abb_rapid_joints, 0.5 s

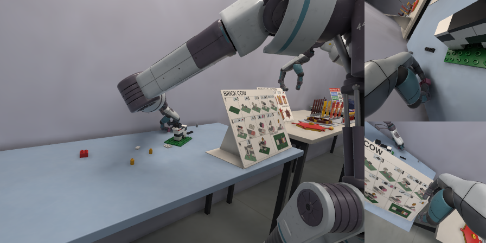R joints 82 55 -55 122 -107 86 -157, 594 -178 338, -17 -14 -98, 78 59 -22, 45, tips 21 26 153, 30 90 155, 5 91 154. L joints 46 51 -34 77 81 -47 -71, 764 447 8, 32 16 -93, -47 89 -1, 3, tips 24 -40 132, 27 -72 135, 9 -55 87. Torso joints 512. Base. Camera -554 477 394, 97 -8 -24, -6 -99 9
T_ROB_R: MoveAbsJ [81.5,54.8,-55.0,122.1,-106.9,86.1,-157.0], vmax, fine, tool0;
T_ROB_R: g_MoveTo 44.5;
T_ROB_R: Set_thumb [21.0,25.6,153.3];
T_ROB_R: Set_index [30.1,90.3,154.5];
T_ROB_R: Set_middle [5.5,90.6,154.3];
T_ROB_L: MoveAbsJ [46.4,50.7,-34.0,77.0,81.4,-46.8,-70.6], vmax, fine, tool0;
T_ROB_L: g_MoveTo 2.9;
T_ROB_L: Set_thumb [24.4,-40.0,132.2];
T_ROB_L: Set_index [27.0,-71.8,134.7];
T_ROB_L: Set_middle [8.8,-54.8,87.4];
Set_torso [512.1];
Set_base [0.0,0.0,0.0];

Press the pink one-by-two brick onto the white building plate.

T_ROB_R: MoveAbsJ [81.6,54.8,-55.0,122.3,-106.9,86.2,-156.9], vmax, fine, tool0;
T_ROB_R: g_MoveTo 44.6;
T_ROB_R: Set_thumb [21.3,26.0,153.3];
T_ROB_R: Set_index [30.0,90.1,155.0];
T_ROB_R: Set_middle [5.5,90.5,154.2];
T_ROB_L: MoveAbsJ [46.0,52.7,-34.4,78.4,84.0,-47.0,-72.3], vmax, fine, tool0;
T_ROB_L: g_MoveTo 0.0;
T_ROB_L: Set_thumb [24.3,-45.0,130.4];
T_ROB_L: Set_index [28.0,-64.6,132.0];
T_ROB_L: Set_middle [8.8,-54.8,80.8];
